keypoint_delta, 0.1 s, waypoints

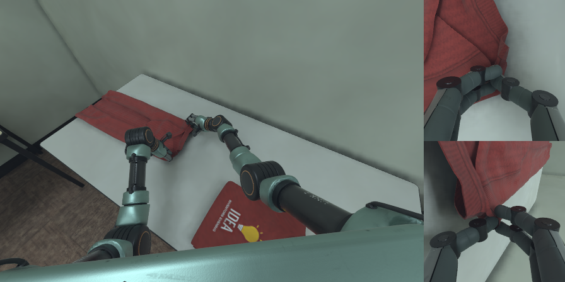R -111 659 586, -65 53 54, -47 -84 26, 0, tips 0 -4 141, 12 8 145, -12 7 144. L -204 677 403, 17 95 28, 66 10 -74, 0, tips 0 4 142, 12 1 142, -12 -5 143. Base. Head -6 54. Camera 710, 0 81 58, 100 0 0

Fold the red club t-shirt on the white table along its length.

R501500501498500498498500498t500521487i500482491m500482491 L502508496500500500500500500t500482490i500509495m500514493 B500500500 E496501
